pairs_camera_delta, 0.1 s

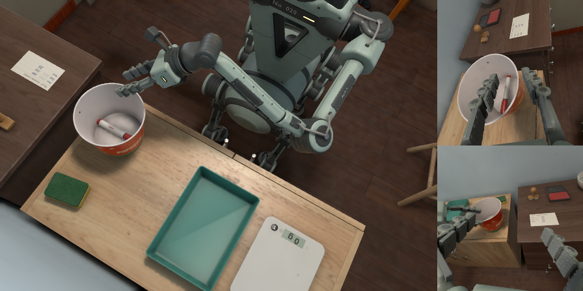R -296 -403 851, -34 93 10, -81 -35 48, 116. L -223 -154 896, -83 18 53, 20 -79 58, 47. Camera 959, 6 -36 -93

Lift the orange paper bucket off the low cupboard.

R: position x=+0 y=+0 z=+0 | L: position x=-15 y=+4 z=+22 rotation rx=+0.4 ry=-0.3 rz=+0.1 grip=-9
